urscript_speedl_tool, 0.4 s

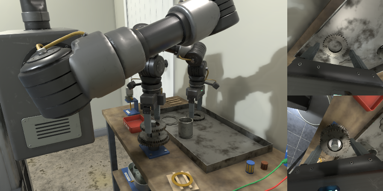R 17 357 742, 0 100 0, 34 0 94, 92. L 227 429 1004, -1 100 0, -52 -1 -85, 96. Base. Camera 465, -1 32 95, 100 5 0

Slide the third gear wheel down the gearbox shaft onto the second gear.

speedl(in_tool([-0.001, -0.001, 0.068, 0.00, 0.00, 0.00]), a=5) # right
rq_move(69) # right
speedl(in_tool([-0.002, -0.001, 0.037, 0.00, 0.00, 0.00]), a=5) # left
rq_move(32) # left
set_base([0.000, 0.000, 0.000])
